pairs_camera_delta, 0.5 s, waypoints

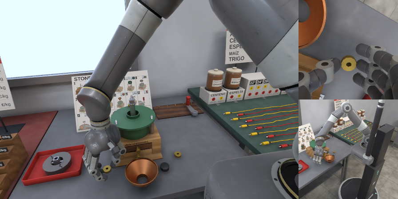R -151 240 587, 0 91 42, -82 24 -52, 25, tips 0 -24 175, 30 21 177, 0 24 178, -30 21 178. Base. Camera 533, -3 -90 -44

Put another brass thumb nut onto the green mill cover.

position x=+10 y=-159 z=+3 rotation rx=+0.4 ry=+14.5 rz=+7.2 grip=-15 thumb thumb_x=+0 thumb_y=+3 thumb_z=+0 index index_x=+0 index_y=+0 index_z=+0 middle middle_x=+0 middle_y=-4 middle_z=-1 ring ring_x=+0 ring_y=+1 ring_z=+0 | base forward=+0 left=+0 turn_left=+0.0
